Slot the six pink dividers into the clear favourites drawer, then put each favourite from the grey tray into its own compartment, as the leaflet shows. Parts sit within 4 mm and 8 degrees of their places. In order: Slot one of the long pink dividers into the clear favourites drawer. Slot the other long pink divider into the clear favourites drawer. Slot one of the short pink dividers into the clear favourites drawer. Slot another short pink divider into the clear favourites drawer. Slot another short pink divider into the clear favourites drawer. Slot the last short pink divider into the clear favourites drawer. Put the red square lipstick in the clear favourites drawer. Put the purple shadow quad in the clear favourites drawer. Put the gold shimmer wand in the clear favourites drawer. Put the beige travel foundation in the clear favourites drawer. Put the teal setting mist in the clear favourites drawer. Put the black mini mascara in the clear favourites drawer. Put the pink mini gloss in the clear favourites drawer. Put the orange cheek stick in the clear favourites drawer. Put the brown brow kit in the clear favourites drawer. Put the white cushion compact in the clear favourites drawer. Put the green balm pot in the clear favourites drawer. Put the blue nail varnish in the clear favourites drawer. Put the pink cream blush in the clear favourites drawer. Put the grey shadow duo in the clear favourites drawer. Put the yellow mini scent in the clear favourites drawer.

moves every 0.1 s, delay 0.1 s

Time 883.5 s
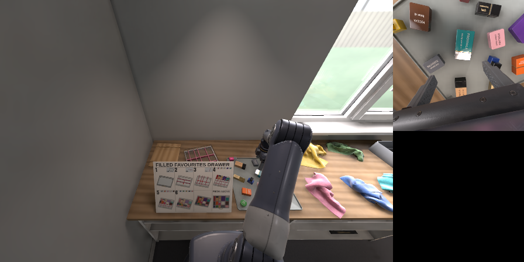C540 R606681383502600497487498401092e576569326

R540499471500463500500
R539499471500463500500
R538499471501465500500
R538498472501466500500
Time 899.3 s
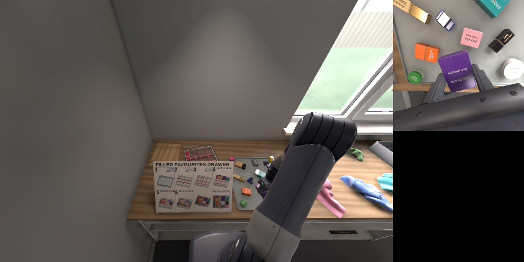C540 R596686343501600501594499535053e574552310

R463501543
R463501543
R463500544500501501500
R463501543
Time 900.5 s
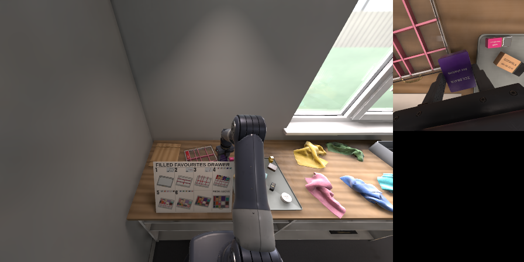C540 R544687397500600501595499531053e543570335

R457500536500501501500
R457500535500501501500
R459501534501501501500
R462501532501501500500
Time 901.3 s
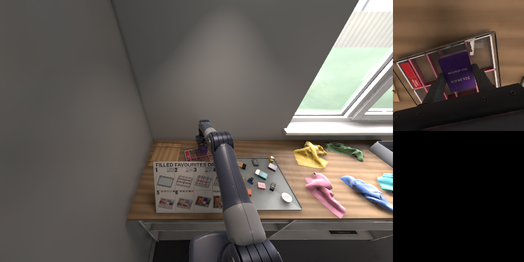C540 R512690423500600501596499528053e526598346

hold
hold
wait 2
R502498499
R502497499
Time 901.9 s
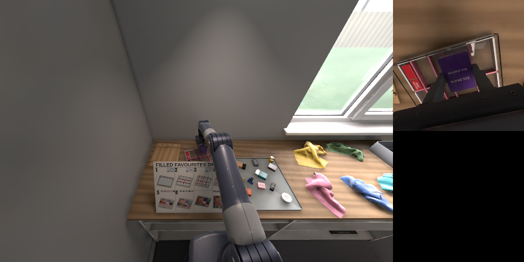C540 R512691424500600502596499528053e526598346

hold
hold
hold
R501505499499501500500
R501511498
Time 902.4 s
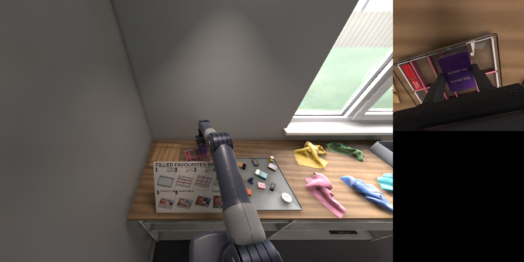C540 R512691424500600502596499528053e526598346

R501514498
R501511499
R500510499
R500510499
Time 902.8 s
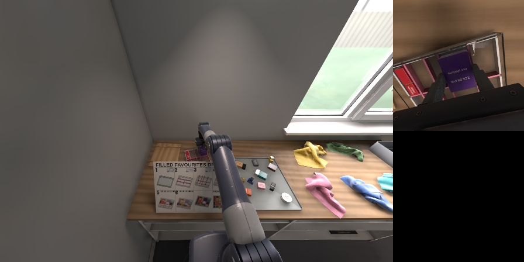C540 R512696424500600501596500527053e526602347

R500509500
R501507500
R501504499
hold
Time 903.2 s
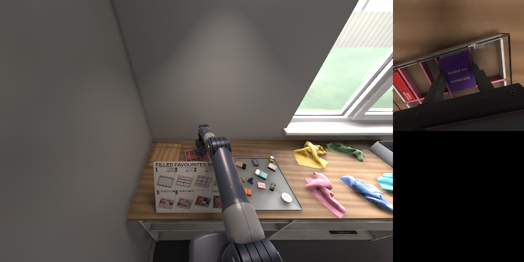C540 R512700424500600501596499527053e526606348

R501500498500500501500
hold
hold
R501501499500500500510
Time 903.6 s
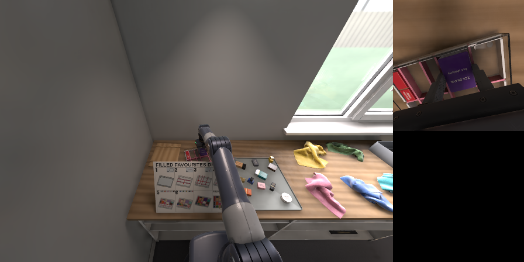C540 R512700424500600501596500527053e526605348

R501501499500500500503
R501499499
R501492499
R500482499
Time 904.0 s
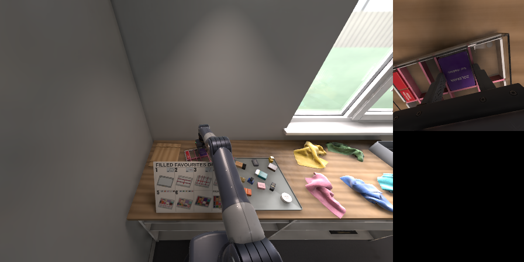C540 R512700424500600501596500527056e526605348

R500475499
R501473498500501500500
R507475493500507500500
R514478486500516500484
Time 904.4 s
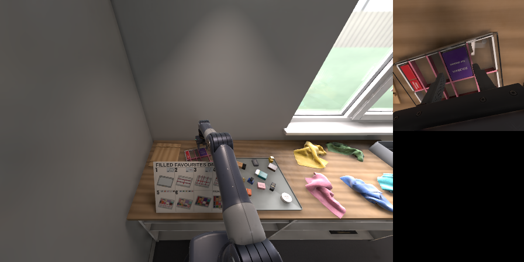C540 R513690423500600501597500525056e526599346

R522486478500526500500
R528496473499533500500
R531500470499536501500
R531500469500536500500
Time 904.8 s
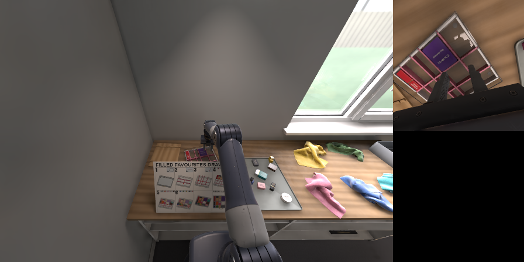C540 R523686414500600501599500483040e531584342

R531500469500536500500
R531501470499537500500
R532501470499537500500
R531500470500537500500
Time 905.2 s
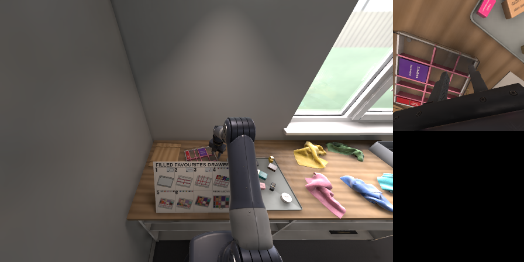C540 R537686401500600501574500433040e538573337

R531500469500537500500
R530500469499536500500
R531501469499536500500
R531501470500536500500
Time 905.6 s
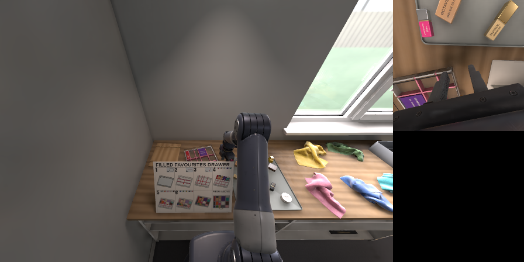C540 R550687387500600501527501404040e546565332

R531500470500536500500
R531500469499537500500
R529501470499535499500
R527502473500532499500
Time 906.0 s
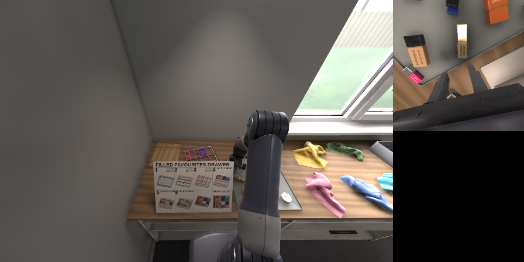C540 R566687373500600500466500406040e556559326

R520506481500523500500
R511510489500514500500
R504507495
hold
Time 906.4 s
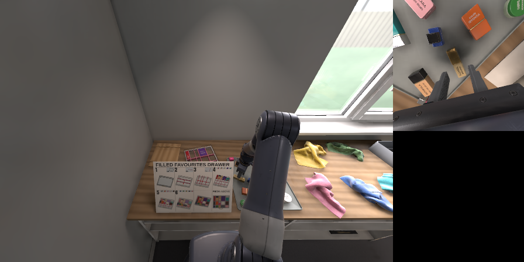C540 R571690368500600501444501417040e560559325

R500499499500500500500
hold
R501501499
R502508500500496500500
R502514501500493499500
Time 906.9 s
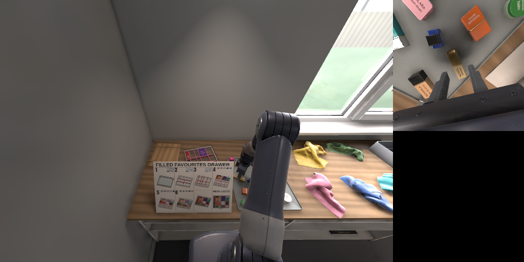C540 R572691368500600501445501417040e560560325

R502517501500493499500
R501518500500495500500
R501515499
R500511499
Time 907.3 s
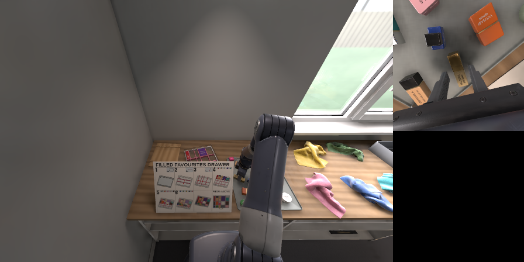C540 R572699368501600500452500412040e561565329

R500506500
hold
R500499499
R500499499500500500460
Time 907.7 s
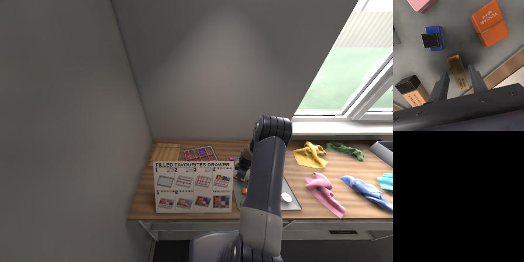C540 R572701368501600500452501412040e562567331

hold
hold
hold
hold
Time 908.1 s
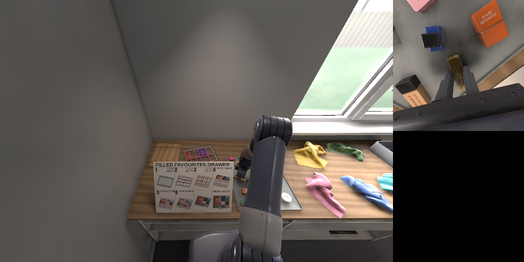C540 R572701368501600500452501412021e562567331

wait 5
R499500499
hold
hold
hold
R500489499
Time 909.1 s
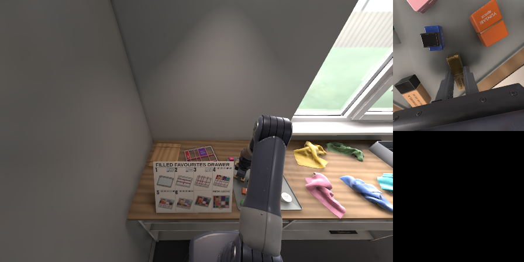C540 R572701368501600500452501412021e562567331

R499476499500499500500
R498467501500498500500
R494465504500494500500
R482474513500482500500
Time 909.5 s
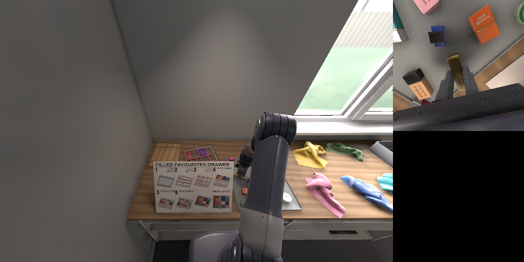C540 R572692368501600500454501411021e560561326

R469486522500471500500
R462495528500466500500
R461499529500464501500
R461501529500463501500
